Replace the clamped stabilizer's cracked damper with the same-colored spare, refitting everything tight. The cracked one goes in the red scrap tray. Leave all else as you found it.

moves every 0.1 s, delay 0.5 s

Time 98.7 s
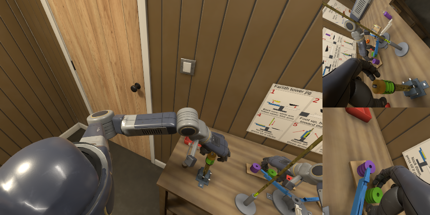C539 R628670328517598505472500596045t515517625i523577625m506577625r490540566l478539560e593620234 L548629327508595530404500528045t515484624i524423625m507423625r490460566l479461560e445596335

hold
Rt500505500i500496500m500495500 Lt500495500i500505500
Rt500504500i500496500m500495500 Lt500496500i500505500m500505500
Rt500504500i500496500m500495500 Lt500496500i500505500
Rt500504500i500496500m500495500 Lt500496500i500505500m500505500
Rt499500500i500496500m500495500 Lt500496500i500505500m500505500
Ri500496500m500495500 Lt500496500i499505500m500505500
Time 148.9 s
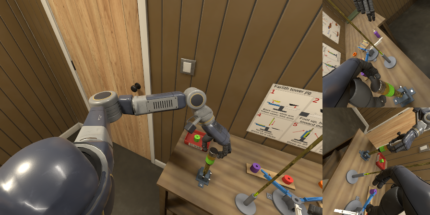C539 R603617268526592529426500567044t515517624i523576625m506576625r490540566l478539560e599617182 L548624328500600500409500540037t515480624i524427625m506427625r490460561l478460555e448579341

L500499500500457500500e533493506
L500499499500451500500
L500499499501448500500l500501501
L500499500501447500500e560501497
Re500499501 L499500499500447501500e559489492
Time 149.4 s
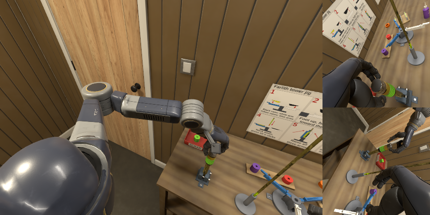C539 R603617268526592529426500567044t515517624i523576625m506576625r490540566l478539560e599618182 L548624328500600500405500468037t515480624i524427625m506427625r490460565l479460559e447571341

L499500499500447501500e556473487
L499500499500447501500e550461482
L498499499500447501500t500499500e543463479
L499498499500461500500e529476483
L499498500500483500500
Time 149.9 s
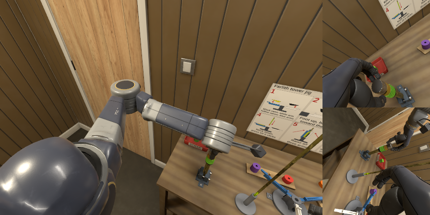C539 R603617268526592529426500567044t515517624i523576625m506576625r490540566l478539560e599617182 L548623328501600500468500405037t515480624i524427625m506427625r490460566l479461560e471569342

hold
hold
L498500500500500500500t500499500
Lt500495500i500504500m500504500
hold
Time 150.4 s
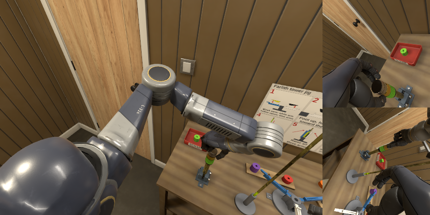C539 R603617268526592529426500567044t515517624i523576625m506576625r490540566l478539560e599617182 L548624328500600501556501417037t515479624i524427625m506427625r490460566l478461560e495554334

Lt500495500m500504500
Lt500500499i500504500m500504500
Lt500501499m500504500
Li500503500m500504500
Lt500501500i500504500m500504500
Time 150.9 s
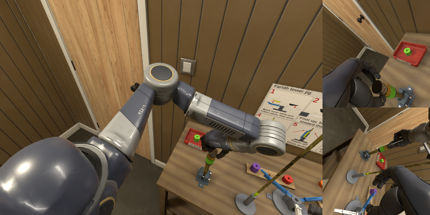C539 R603617268526592529426500567044t515517624i523576625m506576625r490540566l478539560e599617182 L548623328500600500559501419035t515478625i524428625m506428625r490460566l478461560e496553334

Lm500505500
Li500499500m501500500
Lt501490498i499502499m500503498r500500499l500499499
Lt501481496i499506498m500507497r500500497l501500497
Lt502477494i499510497m499511495
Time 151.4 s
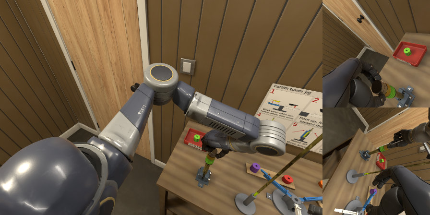C539 R603617268526592529426500567044t515517624i523576625m506576625r490540566l478539560e599617182 L548623328500600501559501419028t515477624i524433625m506434625r490460566l478461560e496553334

L499499499500508500500t502480495i499511497r500500497l501499497e498487498
L499499500500520500500t502480494i498512497m499512495r500500497l501499497e492478498
L498499500500533500500
L498499500500545500500t501480494r500500497l500500498
L499499500500552499500r500500497l500500498
L499499500499553499500e451492511
L498499499500552500500t500479494m500511496r500499498l500499498
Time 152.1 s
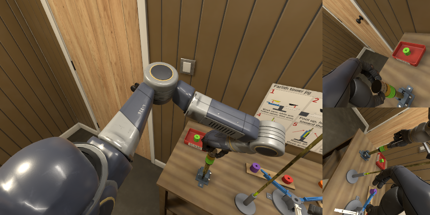C539 R603617268526592529426500567044t515517624i523576625m506576625r490540566l478539560e599617182 L548624328500600500558501418024t515474624i524435625m506436625r490460563l479461557e495551333

L498499498500550500500e445510509
L498499499500547500500e446522508
L498499499500543499500t499480494r499499499l500499499
L498499499499539499500e465515500
L498499499499536500500
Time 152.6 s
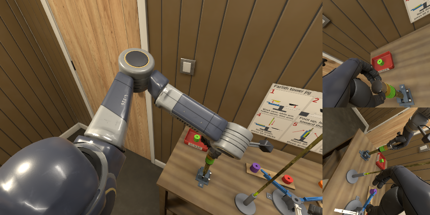C539 R603617268526592529426500567044t515517624i523576625m506576625r490540566l478539560e599617182 L548624328500600500474500403023t516474624i523435625m506436625r490460559l479460553e477544337

L498499499500534500500t499481494i499513496r500499499
L498499499500532500500
L497499500499532500500
L497499500499535500500
L497499500499537500500
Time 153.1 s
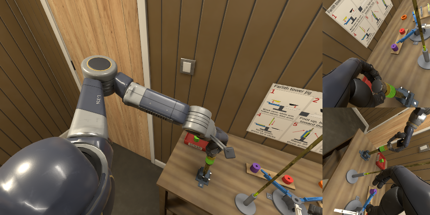C539 R603617268526592529426500567044t515517624i523576625m506576625r490540566l478539560e599617181 L548624327500600500410500457023t516474624i523434626m506436625r490459557l478459552e452551340

L497499500499540500500e517531504
L497499500499547501500
L497499500499552501500e544516504
L497499500499554501500
L497499500499554501500e555501498
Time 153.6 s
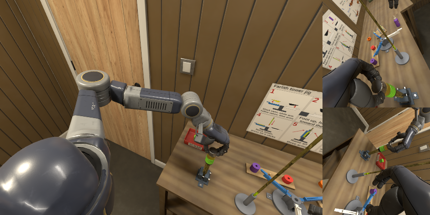C539 R603617268526592529426500567044t515517624i523576625m506576625r490540566l478539560e599617182 L548624328500600501402500520023t515473624i524435626m506435626r490458556l478458551e446563341

L497499500499554501500e556494494
L497499500499544501500
L497499500499522502500
hold
hold
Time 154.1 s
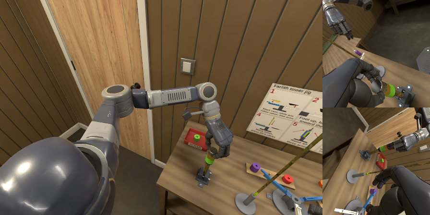C539 R603617268526592529426500567044t515517624i523576625m506576625r490540566l478539560e599617182 L548623328501600501455499589023t515473624i524435626m506435626r490458556l478458551e463575343

L497499500500500501500
L498500500500500500500
hold
hold
hold
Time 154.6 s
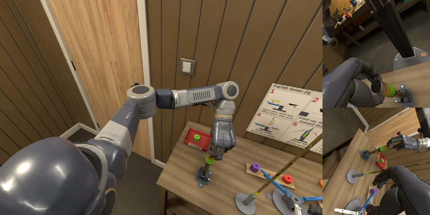C539 R603617268526592529426500567044t515517624i523576625m506576625r490540566l478539560e599617182 L548624328501600500513500599023t514473624i524435625m506435626r490458556l478458551e481573341

L498499500499497501500t501488497i499508497m500509496
L498499500499492502500t500497499i500502499m500502499
L498499500500482501500t500501500i500499500m500499500
L498498500500471501500t500503500i500498500m500498500e474502505
L497498500499460501500t501504500i499497500m500497500
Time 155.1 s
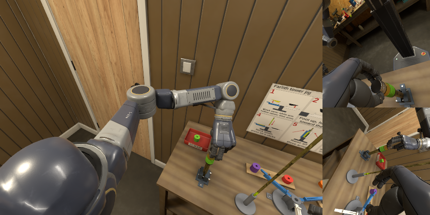C539 R603617268526592529426500567044t515517624i523576625m506576625r490540566l478539560e599617182 L548624328502600500514500599023t514473624i524435625m506435626r490458556l478458551e481573341

L498499499499451500500t501506500i499494500m500494499r500500501l500500501e451504503
L498499499499447500500t501503501i499494500m500494499r500500503e449499500
L498499499499447500500r500501503l501503503e456490498
L499499498499451500500t501500501i500499500m500499500r500502507l500501503
L500499497498455499500t501500500l500501503e476469496
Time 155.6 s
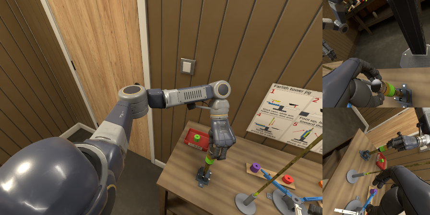C539 R603617268526592529426500567044t515517624i523576625m506576625r490540566l478539560e599617182 L548623328500600501480499598028t513475624i525432626m506432626r490458556l478458551e474574342

L500499498499460499500i500501500l500500502
L499500498500465500500m500501500r500500502
L500500498499468500500r500500502l500500502
L500499499499468499500e506485498
L499500499500467500500e509505502
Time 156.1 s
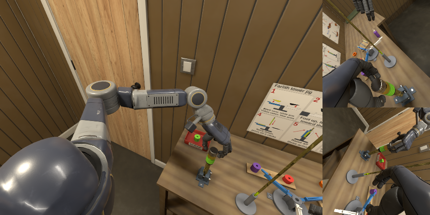C539 R603616268526592529426500567044t515517624i523576625m506576625r490540566l478539560e600617182 L548623328500600501409499541038t514479625i524426625m506426625r490460562l478460555e450570342

L500499499500465500500l501500502
L500499500500461500500
L500499500500456500500
L500499499500451500500l500501501e549500502
L500499499501448500500
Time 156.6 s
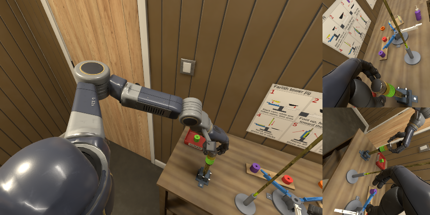C539 R603617268526592529426500567044t515517624i523576625m506576625r490540566l478539560e599617182 L548624328500600500403500477037t515479624i524427625m506427625r490460566l478460557e447553340

L500500500501447501500e559505494
L499501499500447501500e555506490
L498501499500447501500e548493486
L497500499500448501500e545476479
L498499499500452501500e537472477
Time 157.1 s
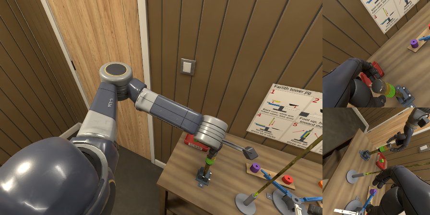C539 R603617268526592529426500567044t515517624i523576625m506576625r490540566l478539560e599617182 L548624328500600500450500413037t515479624i524427625m506427625r490460566l479461559e464555342

L499498498500471500500
L499498499e507495495
hold
hold
hold
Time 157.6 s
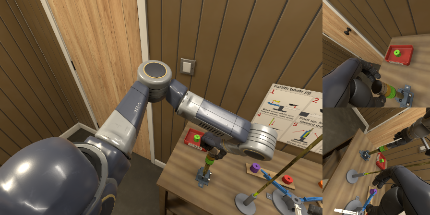C539 R603617268526592529426500567044t515517624i523576625m506576625r490540566l478539560e599617182 L548624328500600501545501411037t515479624i524427625m506427625r490460566l478461560e491552335

Li500501500m500501500
Lt500496500i500505500m500505500
hold
Lt500496500i500505500m500505500
Lt500496500i500505500m500505500
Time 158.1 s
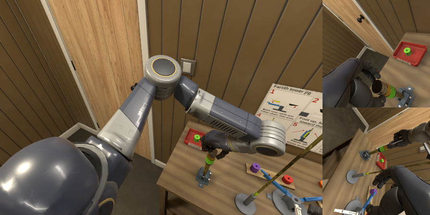C539 R603617268526592529426500567044t515517624i523576625m506576625r490540566l478539560e599617182 L548624328500600500559501419037t515479624i524427625m506427625r490460566l478461560e497548331

Lt500501500i500505500m500505500
Li500503500m500505500
Lt500495499i499503499m500502499
Lt501484497i499506498m500505498r500499498l501499498
Lt502476494i499510497m500508496r500500497
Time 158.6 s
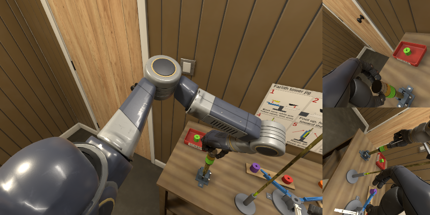C539 R603617268526592529426500567044t515517624i523576625m506576625r490540566l478539560e599617182 L548624328500600500559501419029t515476624i524432625m506432625r490460566l478461560e497548332

Lt502476493i499511497m500509496l501499497
L499500500500508500500t502476493i498512497m500511496r500500497
L499500500500520500500r500500497l500500498
L499499500500533499500r500500497l500500498e481489505
L499499500500545499500m499511495r500500497l500500498
L498500500500552500500
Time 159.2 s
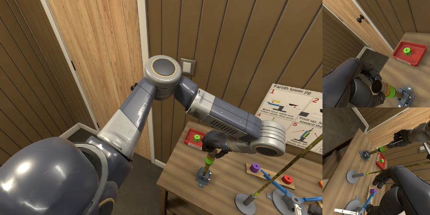C539 R603617268526592529426500567044t515517624i523576625m506576625r490540566l478539560e599617182 L548624328500600500559500419024t515474624i524435625m506435625r490460564l479460558e497548332

L498500500500553500500r500499497l500499498e450502515
L499500500500553500500
L499500499499553500500e440516512
L498499499499549499500i499512496r500499498l500499498e442527509
L498500499500543499500
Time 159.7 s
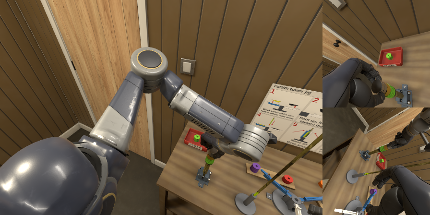C539 R603617268526592529426500567044t515517624i523576625m506576625r490540566l478539560e599617182 L548624328500600500505500400023t515474624i524435626m506435625r490460560l479460555e488544334

L498500499500540500500
L498500499500536500500i498513496m500511496r499498499
L498500499499533499500
L498499499499532500500
L498500500499533500500e496525503
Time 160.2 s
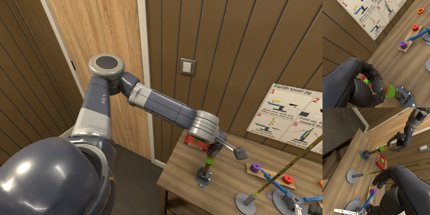C539 R603617268526592529426500567044t515517624i523576625m506576625r490540566l478539560e599617182 L548624328500600500420500440023t515473624i524434626m506435625r490459557l478459552e459549340

L498500499499534500500
L498499499499534500500
L498500499499538500500e519530505
L498500499499546501500
L498500499499552501500e544519504
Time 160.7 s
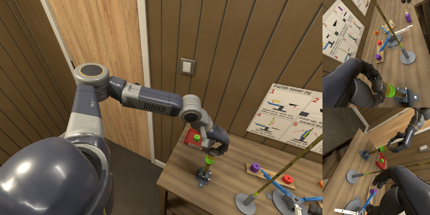C539 R603617268526592529426500567044t515517624i523576625m506576625r490540566l478539560e599617182 L548624328500600501400500503023t515473624i524434626m506435626r490457556l478458551e446555340

L498500499499554501500
L497500499499554501500e555501498
L497500499499554501500
L497499499499543501500
L497499499499522501500
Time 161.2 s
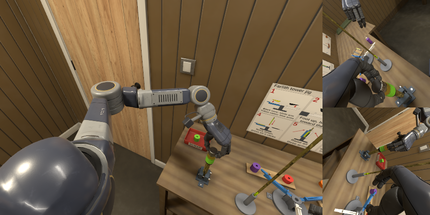C539 R603616268526592529426500567044t515517624i523576625m506576625r490540566l478539560e600617182 L548623328501600501423500564023t515473624i524434626m506434626r490457556l478458551e453571342

L497499499500506500500
hold
hold
L498499499500500500500
hold
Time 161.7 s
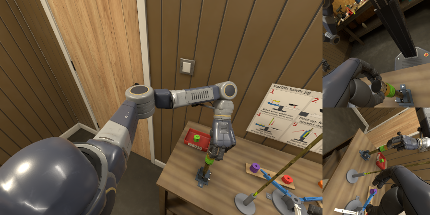C539 R603617268526592529426500567044t515517624i523576625m506576625r490540566l478539560e598618182 L548624328500600499512501599023t515473624i524434626m506435626r490457556l478458551e479573341

hold
hold
L498499500500500500500
hold
Lt504478493m500513495
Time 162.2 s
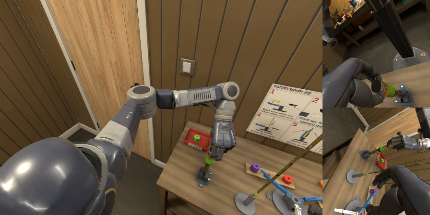C539 R603617268526592529426500567044t515517624i523576625m506576625r490540566l478539560e599617182 L548624328500600500514500599023t514473624i524434626m506434626r490457556l478458551e481573340

hold
L498499499500499500500t503483495i498510497m500510496
L497499500500496500500t501494499i499503499m499503499
L497499500500492500500t500501500i500499500m499499500
L497500500500482500500t500502500i500498500m500498500
L497500500500471500500t501503500i500497500m500497500e472504505
L498499500500460500500t501504500i500496500m500496500
L499499499500451500500t501505500i500494500m500494499r500502504l501502503e452503503
L499499499500448499500t500503500i500496500m500496499r500501504l500501503e449499500
L499499499500448499500r500502507l501502505e455490498
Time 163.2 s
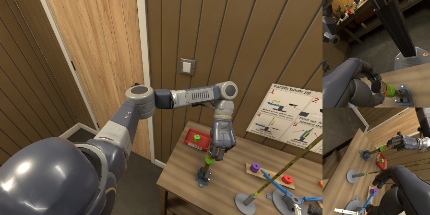C539 R603617268526592529426500567044t515517624i523576625m506576625r490540566l478539560e599618182 L548624328500600500505500600026t514475625i524433626m506433626r490457556l478458551e480574341

L499499499500452499500r500500504l500501503
L500499499500456499500m500501500r500500504e474467496
L500499499499460499500r500500502l500500502
L499499499499465500500r500500502e498457495
L499499498500468500500r500500502e505465496
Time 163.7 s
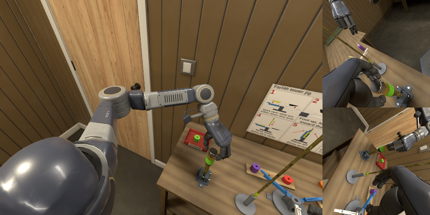C539 R603618268526592529426500567044t515517624i523576625m506576625r490540566l478539560e599618181 L548625328499600501429499570038t515480624i524427626m506426625r490458559l478459554e458575342

L499500498500468500500l501500502e508487499
L500500498500465500500r500501501e509508504
L500499500500463500500r500501501
L500499501500461499500
L500499500500456499500
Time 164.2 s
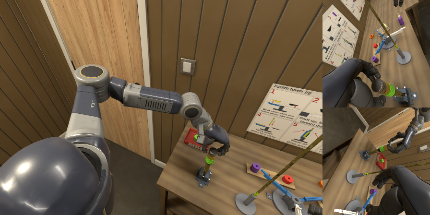C539 R603617268526592529426500567044t515517624i523576625m506576625r490540566l478539560e599617182 L548624328499600500400499501038t515480624i524427626m506427625r490459564l478460558e446557340

L500499499500451500500e550501502
L500499499500448501500
L500500499501447501500e559504494
L499501499500447501500e554504490
L498501499500447501500e550491484
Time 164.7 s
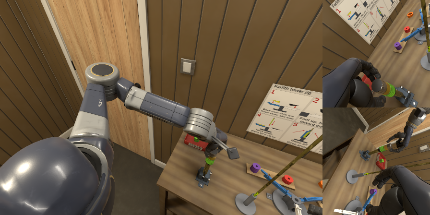C539 R603617268526592529426500567044t515517624i523576625m506576625r490540566l478539560e599617182 L548624328500600500417500444038t515480624i524427626m506427625r490460566l479461559e454556341

L497500499500447501500e546475478
L498498499500454501500e536473478
L499498499500474500500
hold
L498500500
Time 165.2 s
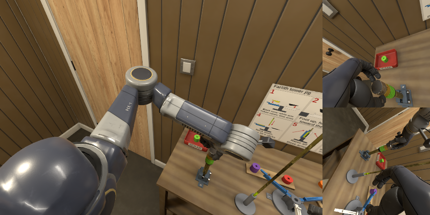C539 R603617268526592529426500567044t515517624i523576625m506576625r490540566l478539560e599617182 L548624328500600500510500400038t515480624i524427626m506427625r490460566l479461559e482557340

hold
Lt500495500i500506500m500505500
hold
Lt500495500i500506500m500505500
Lt501500500i500507500m500505500
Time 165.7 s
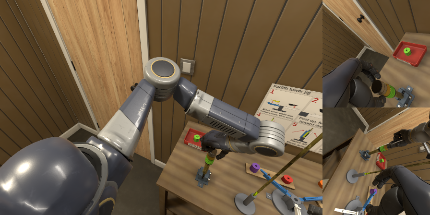C539 R603617268526592529426500567044t515517624i523576625m506576625r490540566l478539560e599618182 L548624328500600501559501419037t515480624i524427626m506427625r490460566l479461559e496549332

Li500507500m500505500
Li499502499m500505500
Lt500497500i499504499m500501500
Lt501487497i499507498m500503498r500500498l500500499
Lt501478494i499511497m500506497r500500497l500500497
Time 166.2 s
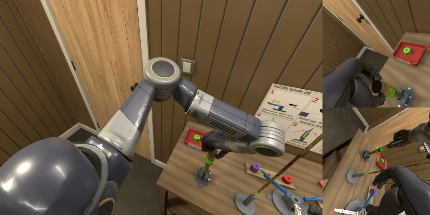C539 R603617268526592529426500567044t515517624i523576625m506576625r490540566l478539560e599618182 L548624328500600500559500419028t514476625i524433626m506432625r490460566l479461559e496549332

Lt502475493i498513496m500509496
L499499500500503500500t502477493r500500497
L499499500500515500500t502477493i497514496m499510496r500500497l501499498e493492501
L499499500500528500500l501499498
L498499500500541500500r500500497l501499498e474486507
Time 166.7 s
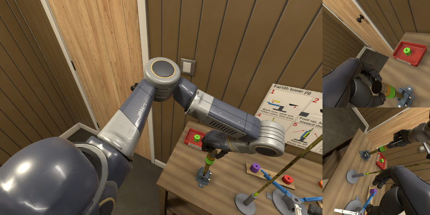C539 R603617268526592529426500567044t515517624i523576625m506576625r490540566l478539560e599618182 L548624328500600500559500419025t515476624i524436626m506436625r490460565l479461559e496549332

L498499500500550499500
L498499499499553500500r500499497l500500498
L498499499499553500500e447504514
L498499499500552499500e442512513
L498499499500550499500i498515495r500499498l500499498e442518509
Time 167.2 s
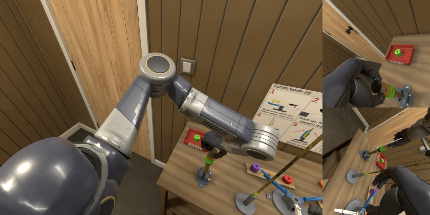C539 R603617268526592529426500567044t515517624i523576625m506576625r490540566l478539560e599617182 L548624328499600500532501405023t515474624i523436626m505436625r490460561l479460555e493547333

L498499499500545500500e450520505
L497499499499540500500e460521502
L497499499499537500500t501478493r499499499
L497499499499535499500
L498499499499533499500
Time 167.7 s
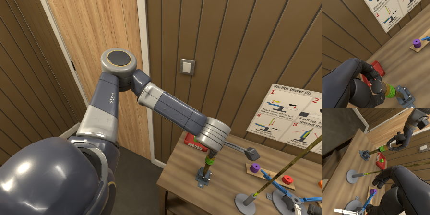C539 R603617268526592529426500567044t515517624i523576625m506576625r490540566l478539560e599618182 L548624328500600500437500422023t515474624i523435626m505436625r490459558l478459553e468545339

L498499500499532500500
L497499500499532500500e498526503
L497499500499533500500
L498499500499535500500
L497499500499542500500e523529504
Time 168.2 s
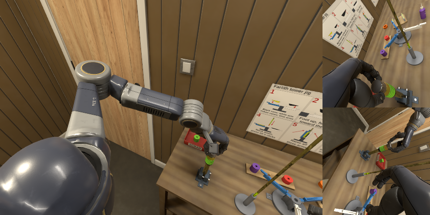C539 R603618268526592529426500567044t515517624i523576625m506576625r490540566l478539560e598618181 L548624327500600501401500485023t515473624i524435626m505435625r490458556l478458551e448554340

L497499500500550501500
L497500500500553501500e547512503
L497499500499554501500
L497499500499554501500e556499496
L497499500499551501500
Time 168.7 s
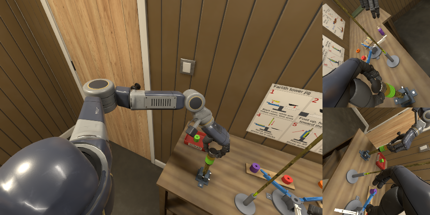C539 R603618268526592529426500567044t515517624i523576625m506576625r490540566l478539560e599618182 L548625328501600500412500548023t515473624i524435626m505435625r489458556l478458551e448569341

L497499500500533501500
L497499500500512501500
L497499500500502500500
hold
L498499500500500500500
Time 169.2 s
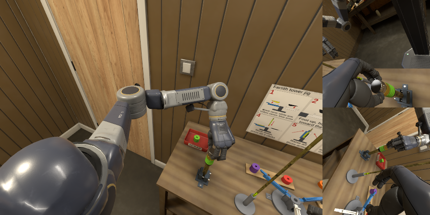C539 R603618268526592529426500567044t515517624i523576625m506576625r490540566l478539560e598618182 L548626328501600500493500600023t514473624i524435626m505435625r489458556l478458551e472575342

hold
hold
hold
L498500500500500500500
hold
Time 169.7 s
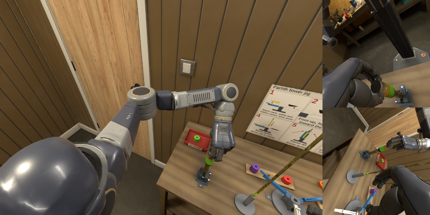C539 R603618268526592529426500567044t515517624i523576625m506576625r490540566l478539560e598618182 L548626328500600499514501599023t513473624i524435626m505435625r489458556l478458551e481575340

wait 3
L498499500500496500500t502489498i499508498m500506498
L498498500501491500500t500501500i500501500m500501500
L498499500501482500500t500501500i500498500m500499500
L498499500500471500500t501502500i500497500m500497500e472503505
L498499500500459499500t501503500i500496500m500497500
L498499500500451499500t501506500i499492499m500494499r500501502l500501501e449505503
L498499499499447499500t501504500m501495499r501503503l500502504e449500500
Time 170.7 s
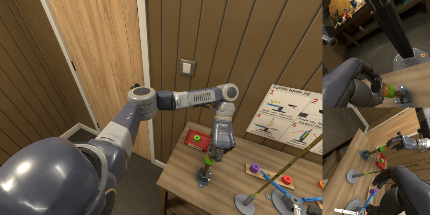C539 R603618268526592529426500567044t515517624i523576625m506576625r490540566l478539560e598618182 L548626328500600499512501599023t513474624i524435626m505435625r489458556l478458551e481575340

L499499499499447500500t501502500i500496499m501496499r500501506l500501503
L500499498499451499500t501500500i501500500m501499500r500501504l501501505e465483497
L500499498500455499500r500500503l501501504e474467497
L500499499500460499500i500501500r500500502l501501504
L500499498500464499500t501500500r500500502e495462497
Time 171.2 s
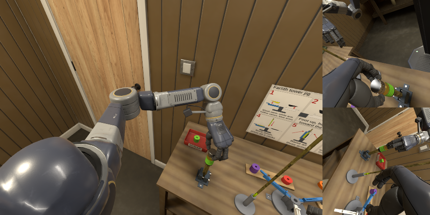C539 R603619268526592529426500567044t515517624i523576625m506576625r490540566l478539560e598618181 L548626328500600501454499589033t513478624i524430626m505429626r490458556l478459551e463577342

L499499497499467500500r500500502l500500502e502476498
L499499498499468500500r500500502e503501501
L499500499500465500500r500500502e511511503
L500499500500463500500
L500499500500460499500
